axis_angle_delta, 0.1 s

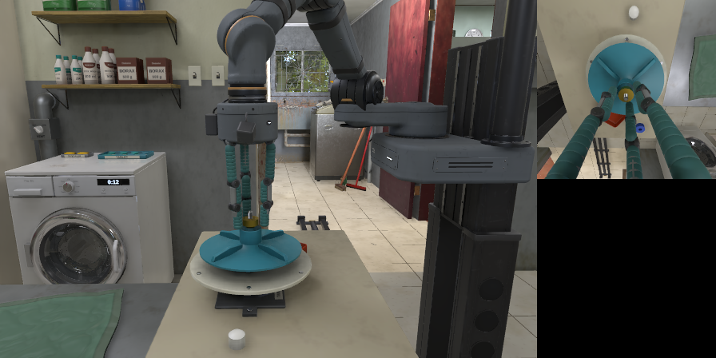R 468 316 139, 0 -1 -100, 72 70 -1, 38. Camera 435 942 350, 0 -98 -22, -100 0 -1

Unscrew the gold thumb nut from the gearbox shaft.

position: 0.0 0.0 0.0; rotation: -0.01 0.00 -1.00 27.4
